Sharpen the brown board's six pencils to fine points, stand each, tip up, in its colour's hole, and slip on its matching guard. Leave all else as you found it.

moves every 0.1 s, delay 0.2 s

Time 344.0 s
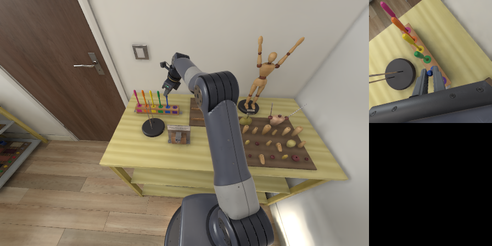C550 R474626410461591517540500591022e520554321 E504550

hold
hold
R501498499
R502494499
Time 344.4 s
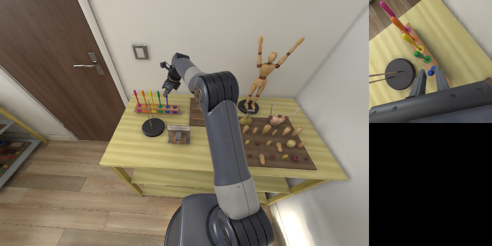C550 R474626410461591517540500591022e520554321 E504550

R504489498
R511480497499501500500
R519475497497505500491
R534483500491517502500
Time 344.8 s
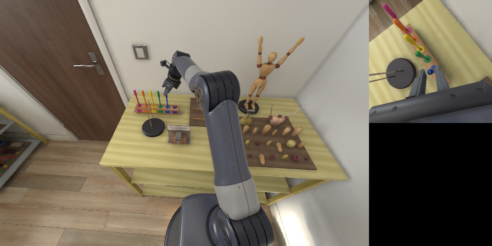C550 R477620409462591517542501591020e521553320 E504550

R545497503485529504500
R549507506479539504500
R547511506476545504500
R545514505476547503500
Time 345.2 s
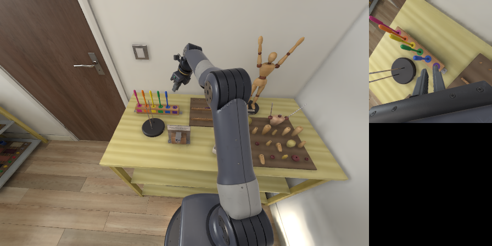C550 R496620411464593511578523559013e528552321 E504550

R545515505476549502500
R543517505477548501500
R543518505476549500500
R542518505477549499500
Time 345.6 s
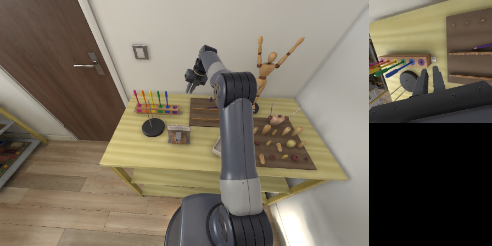C550 R515627414467594503592533481013e536559327 E504550

R541519505478549498500
R541520505479549497500
R541523505479548496500
R539528505481542496500
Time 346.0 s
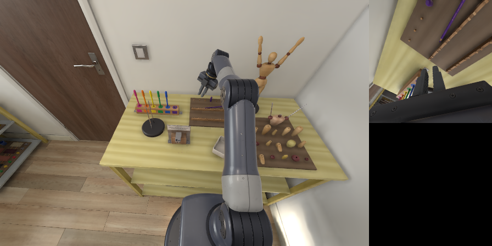C550 R533636416470595495553513416013e544569334 E504550

R536531504485534496500
R524532501491521497500
R511529499497508499500
R503520499500502500500
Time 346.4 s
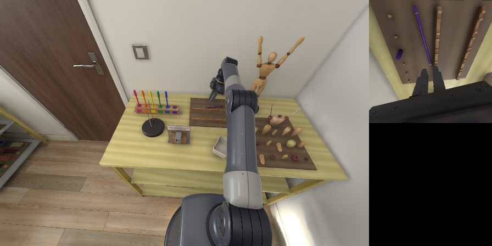C550 R545648417471595490515494401013e550583340 E504550

R501511499
hold
R500500499
hold
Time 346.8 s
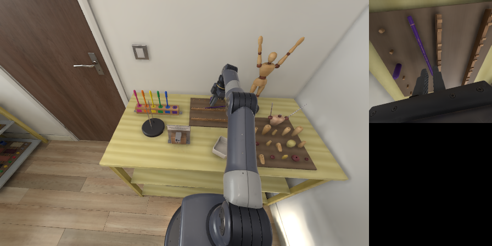C550 R546654417470595490513494401013e551584340 E504550

hold
R500500500
R500503500
R500505500
R500505500
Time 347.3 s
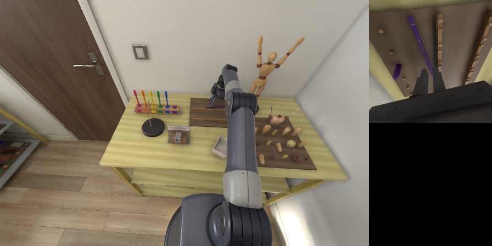C550 R546655417471595490513494401013e551585340 E504550

R500505499
R500505498
R500505499
R501505499
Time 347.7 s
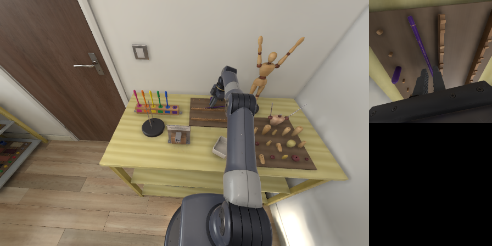C550 R546657417471595490513494401013e551586341 E504550

R501505499
R500504499
R500504499
hold
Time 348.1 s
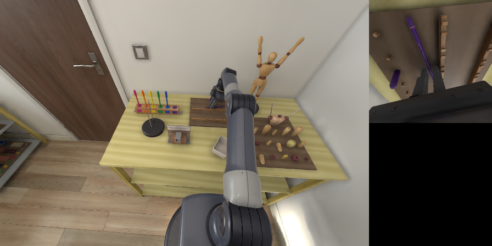C550 R546660417471595490513494401013e551587341 E504550

hold
R500499499500501500487
hold
hold
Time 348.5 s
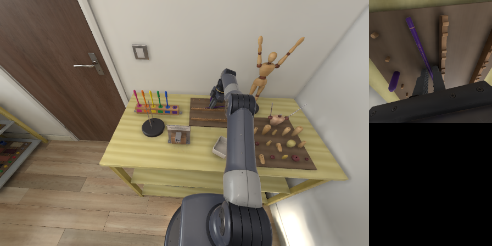C550 R546660417470595490513494401012e551587341 E504550

hold
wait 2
R500495499
R500490499
R500480500
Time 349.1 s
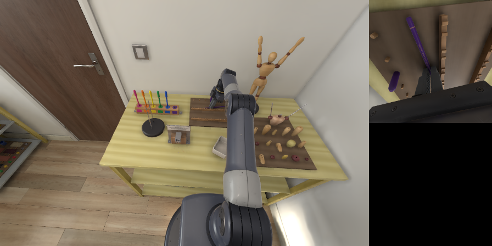C550 R546660417470595490512494401006e551587341 E504550

R499472498501499500500
R493465489503494503500
R486464477504486506500
R480465469509475510500
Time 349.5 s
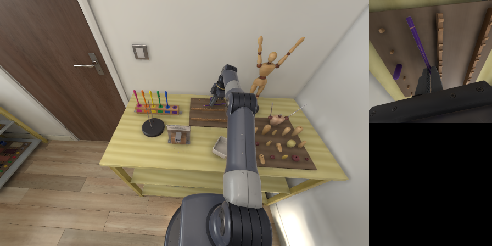C550 R545651417470595491514495401006e550579338 E504550

R477470465513466515500
R477473463517461518500
R477476464520459519500
R477478464523460519500
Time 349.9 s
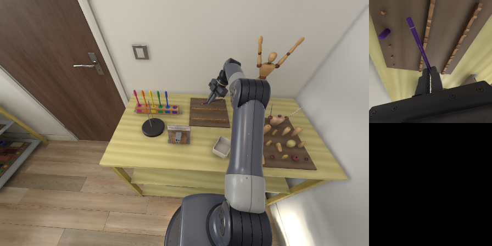C550 R536637403457590491552516416006e549559327 E504550

R476478464525462519500
R477479464527464519500
R477480464528465518500
R477481464530467518500
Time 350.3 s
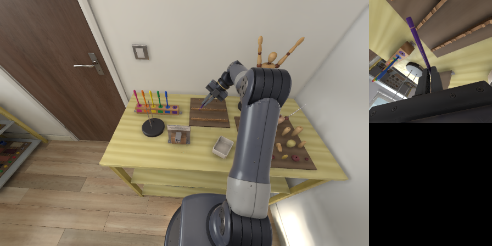C550 R525627388438578491577557470006e549547315 E504550

R477481463532468519500
R478482463533470519500
R478483463535472518500
R477484463537474518500
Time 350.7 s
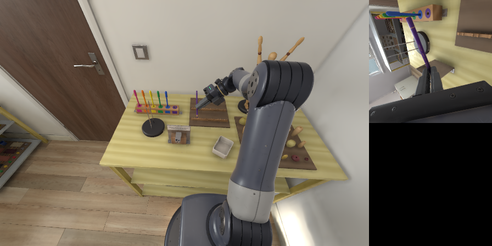C550 R513619371422561490552573544006e547539305 E504550

R478486463537477518500
R478489463538479518500
R477493462538481518500
R478504462534484515500
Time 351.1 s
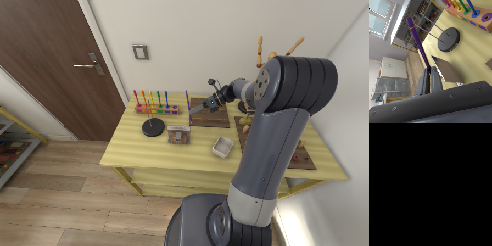C550 R504613357412546490516548586006e545533296 E504550

R479514463529488513500
R486524475517493508500
R494530488508497503500
R499523497
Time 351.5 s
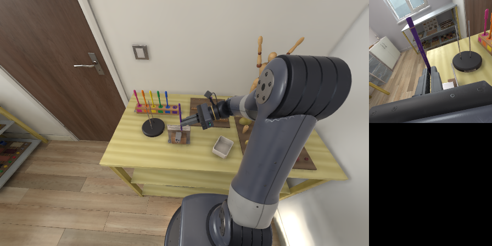C550 R494616341406531490491504599006e544533296 E504550

R501512499
R501505500
hold
hold
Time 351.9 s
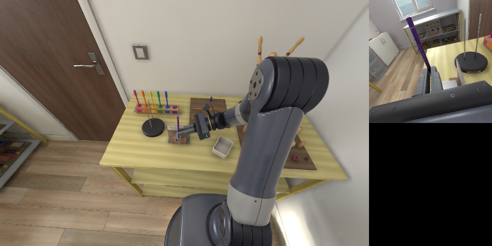C550 R494625340405530490489500599006e544536301 E504550

hold
R500500499
R500503499
R500505499
R501505500
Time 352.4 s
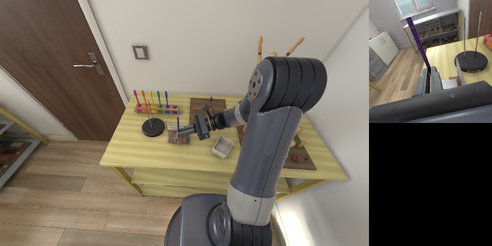C550 R493626340405531490489500599006e544536302 E504550

R501504500
R500504499
R500505499
R501505499
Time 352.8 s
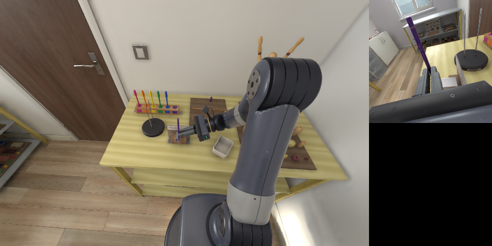C550 R493628340405531490489500599006e544537304 E504550

R501505500
R500505500
R500504499
hold
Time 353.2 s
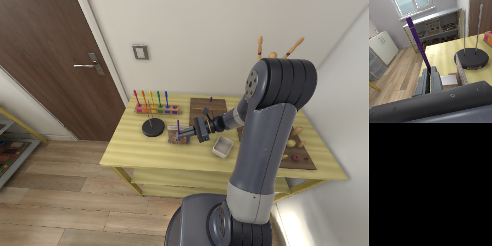C550 R493631340405530490489500599006e545539306 E504550

hold
hold
R501500499500499500510
R501500499500499500508
R500500500500500500500
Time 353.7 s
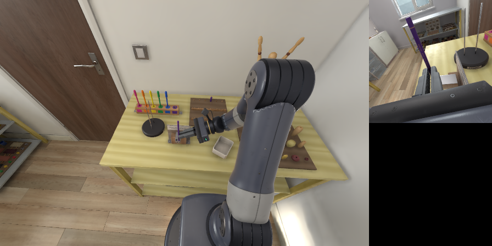C550 R493631340405530490489500599007e545539306 E504550

hold
R500498499500498499508
R501497499501494496500
R501495500502487491500
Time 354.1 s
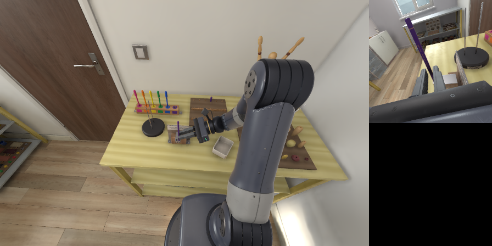C550 R493631340406531488488500599014e544539306 E504550

R501492500504480486500
R501490500507474482500
R501489500509471481500
R501488500512469481500
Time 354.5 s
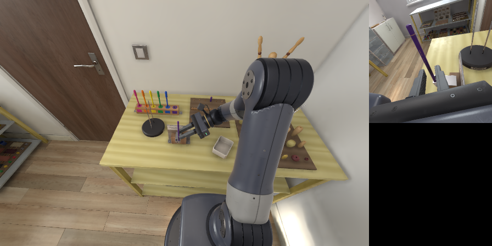C550 R494628340420550466461499592022e540537303 E504550

R501487500515467481500
R500487500518466483500
R500487500521465485500
R500486499524462487500
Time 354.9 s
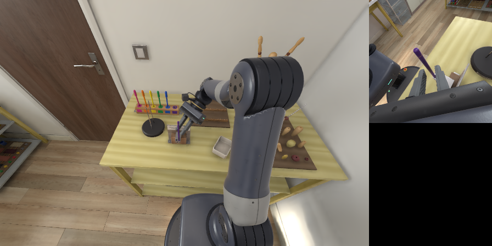C550 R494623341455574450426500567022e531535298 E504550

R500485499527461490500
R500486499528461494493
R501486498527463498500
R501489498523469501500
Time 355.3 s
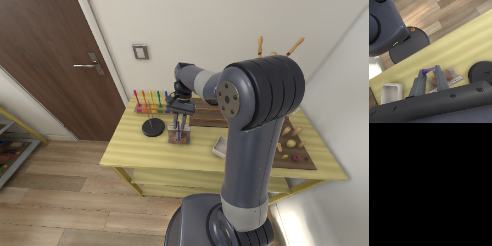C550 R494617341495595469401500515022e527529284 E504550

R501492498516478502500
R501496499509487502500
R501498500
hold
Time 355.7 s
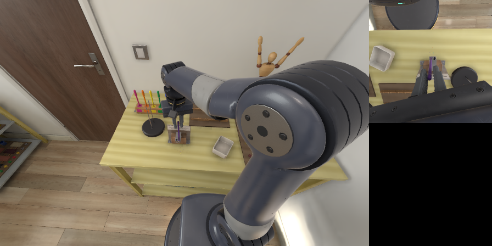C550 R494613340502600498403501474015e531525272 E504550

hold
hold
hold
hold
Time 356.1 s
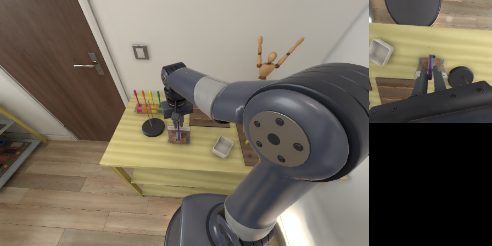C550 R494613341501600499404501472015e531525271 E504550

R501500500
hold
hold
hold
R501500499
R502501499501500501485
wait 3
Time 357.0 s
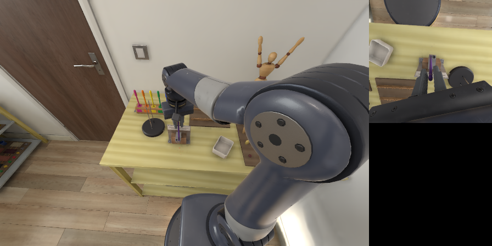C550 R495614340500600500404500472007e531525271 E504550

R501500500500505500500
R501501500500525499500
R501502500500547499500
R501502500500558499500
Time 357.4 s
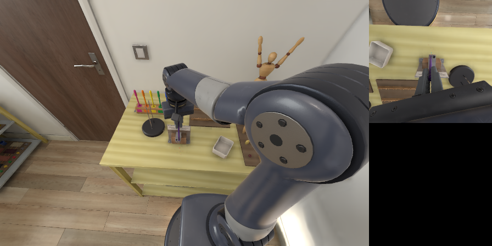C550 R494614340501600500400501497006e531525271 E504550

R502502500500560499500
R502502499500561499500
R502502499501561499500
R501502499500561499500
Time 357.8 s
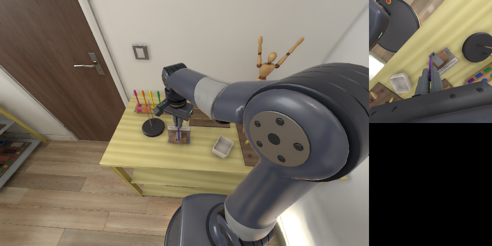C550 R494614341501600500427501568006e531525271 E504550

R501502499500560499500
R501502500500561499500
R502502500500560499500
R501502500500559499500
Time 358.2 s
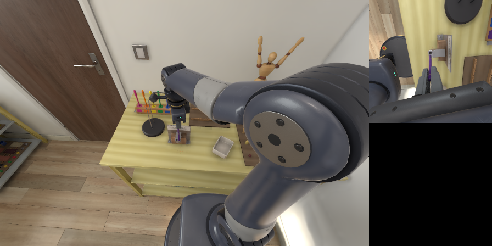C550 R494614340502600500510500600006e531525271 E504550

R501502499500560500500
R501502500500560500500
R501502500500560499500
R501502500500560499500
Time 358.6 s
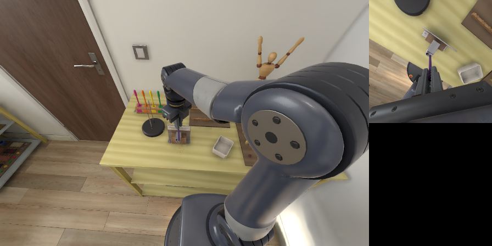C550 R494614340501600498589500545006e530525272 E504550

R502502499501560499500
R502502499501559499500
R502502500500561499500
R502502500500560499500
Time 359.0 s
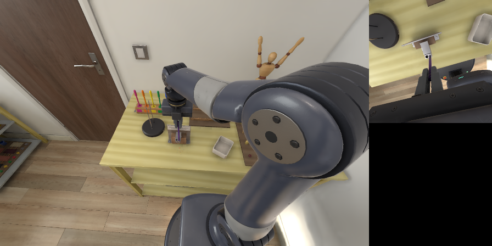C550 R494614340500600498595499469006e531525272 E504550

R502502500500559498500
R501502499500560498500
R501502499499561499500
R501502499500560500500
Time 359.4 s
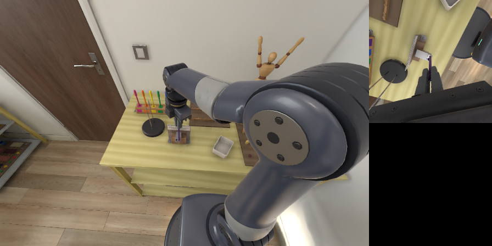C550 R494614341500600499524499403006e531525271 E504550

R501502499500560499500
R501502499500560499500
R501502500500555500500
R501502500500536500500
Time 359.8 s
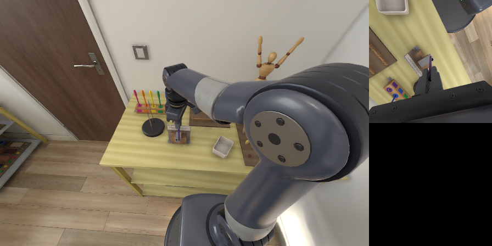C550 R494614341500600500449500414006e531525271 E504550

hold
R501502499500502500500
hold
R501500500
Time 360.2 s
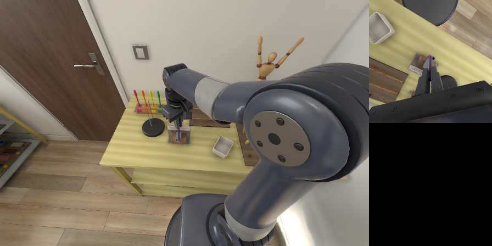C550 R494614341500600500424500435006e531525271 E504550

hold
hold
hold
R501500500500500500510
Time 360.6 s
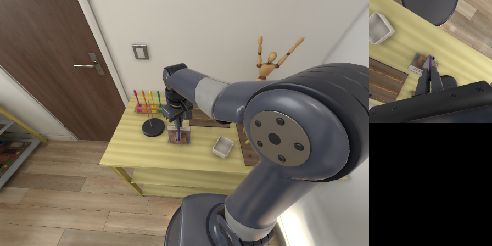C550 R494614340500600499424499435006e531525271 E504550

R501500500500500500508
hold
hold
R500499499500498500500
R500499499500480500500
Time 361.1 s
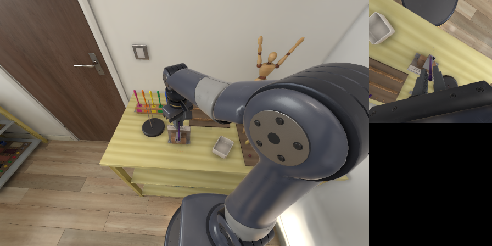C550 R494614341500600499424499435014e531525271 E504550

R501499499501456500500
R501500500501444500500
R501500500500441500500
R501500499500440500500
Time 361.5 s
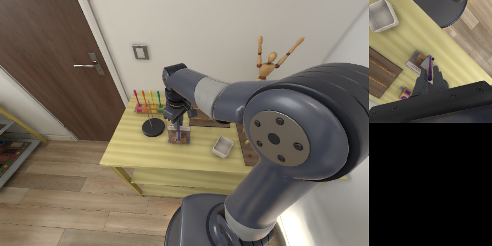C550 R494614340500600500458500409014e531525271 E504550

R501499499500441501500
R501499499500440500500
R501500500500441500500
R501500500500440500500
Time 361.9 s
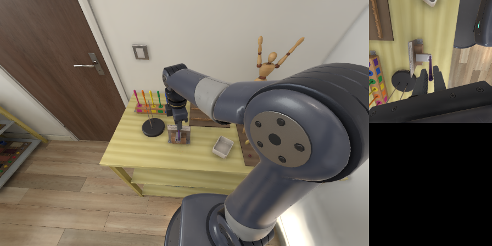C550 R494614340500600499545499411014e531525271 E504550

R501499500500440500500
R501499500500441500500
R501499500500440500500
R501500499500440500500
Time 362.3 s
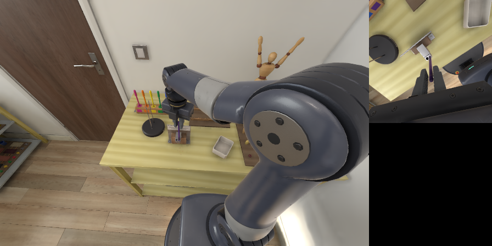C550 R495614340501600499598499480014e531525271 E504550

R500500499500440500500
R500499500500440500500
R501499500500440500500
R501500500500441500500
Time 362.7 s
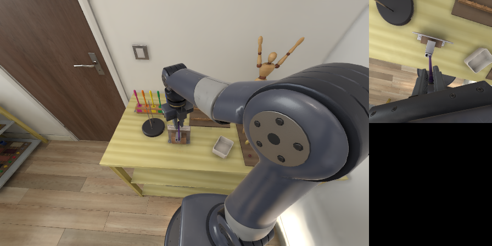C550 R494614340501600499576499565014e531525271 E504550

R501500500500441500500
R501499499500441500500
R501499499500440500500
R501499500500440500500
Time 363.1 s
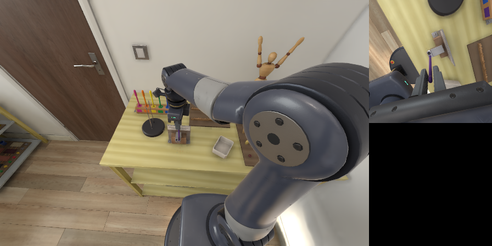C550 R494614340501600500486500599014e531525271 E504550

R501500500500440500500
R501500500500439500500
R501499499500439500500
R501499499500440501500
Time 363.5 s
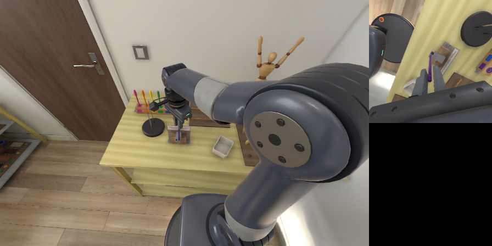C550 R494614340501600500420501560014e531525271 E504550

R501499500500442501486
R501500500500460500500
R500500499500485500500
hold
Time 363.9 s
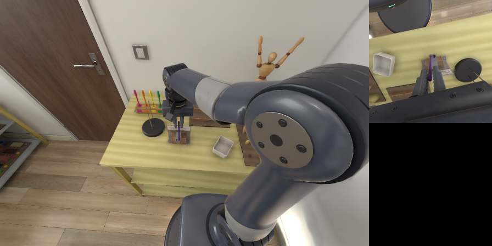C550 R494614341500600500403500475007e531525271 E504550

R501500500500502500500
R501501500500520500500
R501502500500544499500
R501502500500557499500
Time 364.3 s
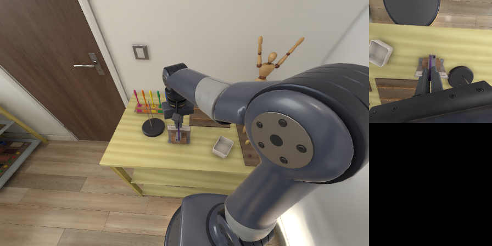C550 R494614340500600500403500477006e531525271 E504550

R501502500500560500500
R502502500500560500500
R502502500500560499500
R501502499500560499500
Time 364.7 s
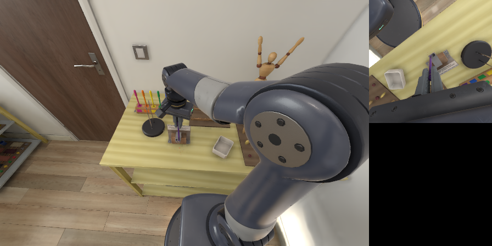C550 R494614341500600500425500566006e531525271 E504550

R501502499500560500500
R501502499499560500500
R501502500499560500500
R501502500499560500500
